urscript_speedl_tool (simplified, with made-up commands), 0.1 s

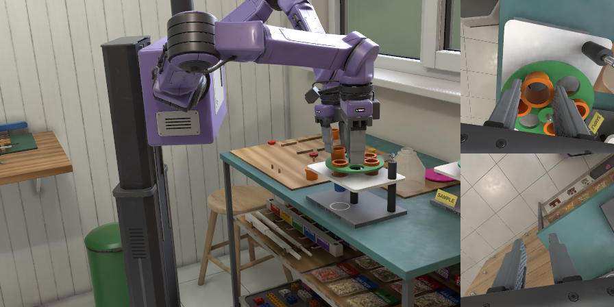R 239 368 1113, 0 100 0, 3 0 100, 32. L 267 460 1482, 7 100 -5, 91 -5 41, 42. Base. Camera 634, -2 30 95, 100 7 0

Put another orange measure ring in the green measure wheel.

right: speedl(in_tool([0.000, 0.000, 0.000, 0.00, 0.00, 0.00]), a=5)
right: rq_move(169)
left: speedl(in_tool([-0.015, 0.010, 0.019, 0.13, 0.21, -0.01]), a=5)
left: rq_move(167)
set_base([0.000, 0.000, 0.00])
